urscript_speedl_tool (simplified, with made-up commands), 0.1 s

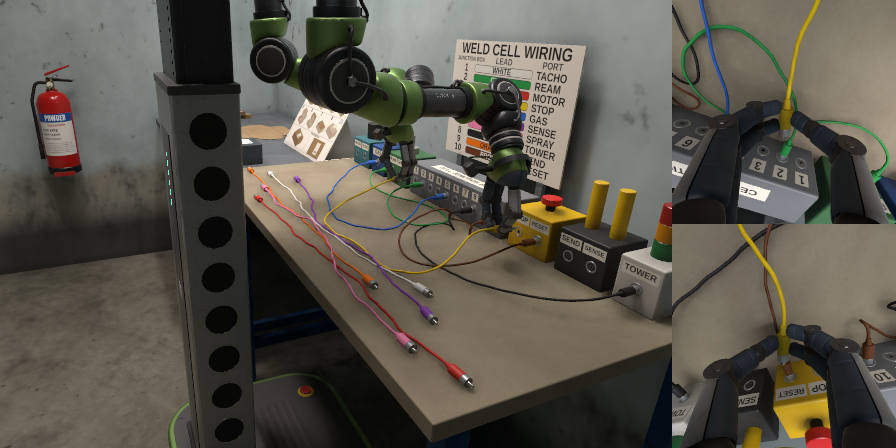R 325 355 913, 0 100 -1, -24 0 97, 7, tips 0 -13 143, 12 10 146, -12 11 145. L 167 355 1252, 6 99 -8, -62 10 78, 8, tips 0 15 143, 12 -10 145, -12 -10 145. Base. Camera 436, 1 37 93, 100 -2 0

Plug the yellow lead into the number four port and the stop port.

right: speedl(in_tool([-0.066, 0.097, 0.012, 0.00, 0.02, -0.49]), a=5)
right: rq_move(255)
right: set_thumb([0.000, 0.000, 0.000])
right: set_index([0.000, 0.000, 0.000])
right: set_middle([0.000, 0.000, 0.000])
left: speedl(in_tool([-0.061, -0.115, 0.004, 0.07, 0.01, 0.66]), a=5)
left: rq_move(254)
left: set_thumb([0.000, 0.000, 0.000])
left: set_index([0.000, 0.000, 0.000])
left: set_middle([0.000, 0.000, 0.000])
set_base([0.000, 0.000, 0.00])
